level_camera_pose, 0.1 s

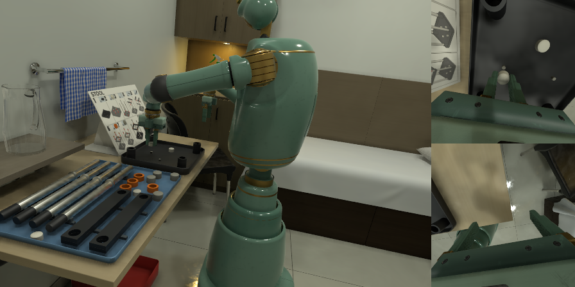R -12 332 1549, 0 100 0, 19 0 98, 110. L -244 406 1229, 0 100 0, 98 0 -20, 24. Base. Camera 1231, 3 29 96, 99 -11 0
R497583637500600500519500598110 L439601557500600500598500480024 B500500500

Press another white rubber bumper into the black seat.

L439605558500600500598500479014
